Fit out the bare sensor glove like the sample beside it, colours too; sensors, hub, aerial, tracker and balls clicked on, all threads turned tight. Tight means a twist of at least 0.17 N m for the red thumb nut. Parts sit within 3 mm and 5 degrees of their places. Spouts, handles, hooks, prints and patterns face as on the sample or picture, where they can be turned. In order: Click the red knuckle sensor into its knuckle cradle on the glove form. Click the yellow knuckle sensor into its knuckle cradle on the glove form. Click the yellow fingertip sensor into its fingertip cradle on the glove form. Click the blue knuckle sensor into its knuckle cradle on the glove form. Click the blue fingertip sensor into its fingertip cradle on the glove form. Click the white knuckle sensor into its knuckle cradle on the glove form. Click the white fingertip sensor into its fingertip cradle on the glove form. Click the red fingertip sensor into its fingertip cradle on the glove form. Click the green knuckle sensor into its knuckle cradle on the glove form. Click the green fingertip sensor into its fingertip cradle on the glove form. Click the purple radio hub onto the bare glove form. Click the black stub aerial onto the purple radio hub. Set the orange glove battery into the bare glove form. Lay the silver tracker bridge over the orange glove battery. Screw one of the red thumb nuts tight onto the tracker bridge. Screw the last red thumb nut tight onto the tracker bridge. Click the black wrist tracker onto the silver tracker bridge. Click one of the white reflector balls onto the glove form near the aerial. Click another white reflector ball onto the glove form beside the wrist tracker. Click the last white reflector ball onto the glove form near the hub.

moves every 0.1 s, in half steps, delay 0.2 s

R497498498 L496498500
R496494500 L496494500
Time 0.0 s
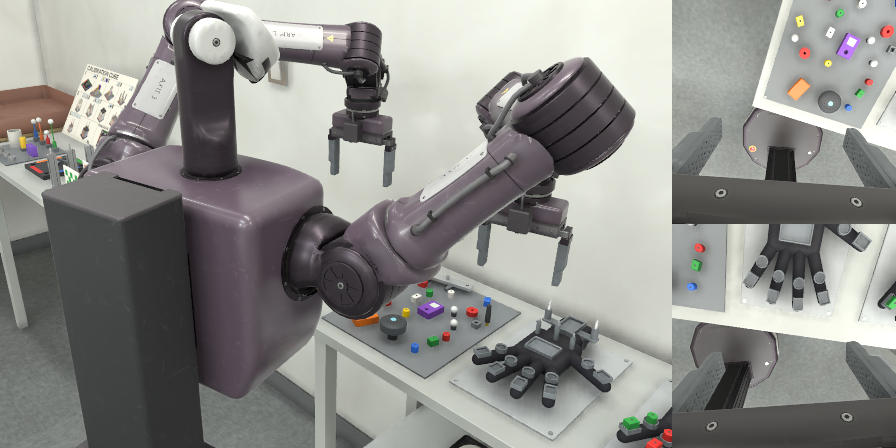C524 R575623472500600500584500446110e557539399 L514611547500600500584500446110e440538523

R497484501e501484506 L497484498e506488499
R498468499e503468507 L497470498e506472502
R497456498e501458506 L497458498e504462500
R496448500e497454505 L496450500e508458495
R496448500e498456506 L496450500e508458495
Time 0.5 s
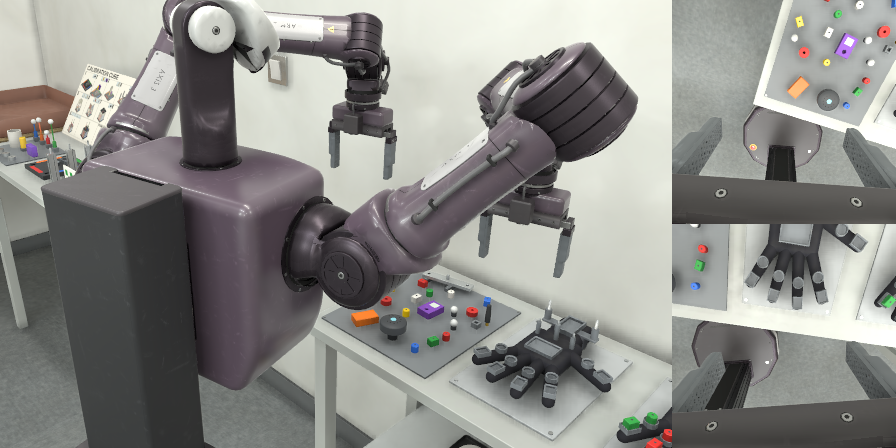C524 R575617472499600500584500446110e557534399 L514605547500600500584500446110e440532523

R497456498e501458506 L497456498e506462499
R498462499e503460507 L498460499e506464502
R498458499e501458506 L497460501e506462499
R498458499e501458506 L497460501e506462499
R497460498e501460506 L497460498e504462500
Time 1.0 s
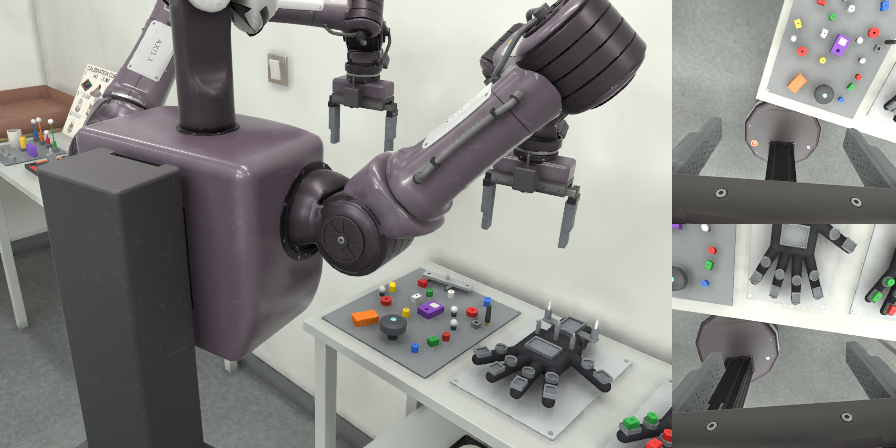C524 R575604472499600500584500446110e556522399 L514592547500600500584500446110e441520522

R496460500e503460507 L497460498e504462500
R496458500e503460507 L497460498e504462500
R497464498e504460505 L496466500e504464505
R497478498e506470506 L496478500e503474507
hold
